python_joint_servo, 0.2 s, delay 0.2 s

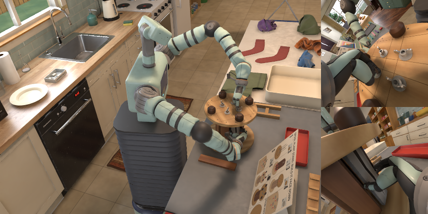R joints 79 47 -120 81 43 53 88, 471 -68 118, -39 88 -27, 91 41 0, 39, tips 15 12 104, 19 64 105, 4 65 105. L joints 119 36 -123 86 -17 45 87, 469 -10 240, 0 0 -100, 17 98 0, 0, tips 18 -37 67, 16 -32 101, 5 -37 62. Torso joints 295. Base. Camera 414 -1307 1234, -21 77 -60, 98 19 -11
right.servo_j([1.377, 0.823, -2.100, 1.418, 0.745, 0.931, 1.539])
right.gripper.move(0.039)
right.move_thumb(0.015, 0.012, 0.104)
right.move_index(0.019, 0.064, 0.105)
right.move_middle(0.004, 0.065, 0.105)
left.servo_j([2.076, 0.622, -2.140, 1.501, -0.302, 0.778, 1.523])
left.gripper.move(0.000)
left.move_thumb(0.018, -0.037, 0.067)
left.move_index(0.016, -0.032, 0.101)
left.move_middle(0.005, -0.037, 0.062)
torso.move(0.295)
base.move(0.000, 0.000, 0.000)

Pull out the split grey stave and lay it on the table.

right.servo_j([1.372, 0.813, -2.103, 1.404, 0.743, 0.930, 1.545])
right.gripper.move(0.025)
right.move_thumb(0.014, 0.051, 0.090)
right.move_index(0.017, 0.039, 0.097)
right.move_middle(0.004, 0.051, 0.101)
left.servo_j([2.037, 0.529, -2.122, 1.318, -0.317, 0.883, 1.497])
left.move_thumb(0.017, -0.037, 0.068)
left.move_index(0.015, -0.033, 0.101)
left.move_middle(0.005, -0.037, 0.063)
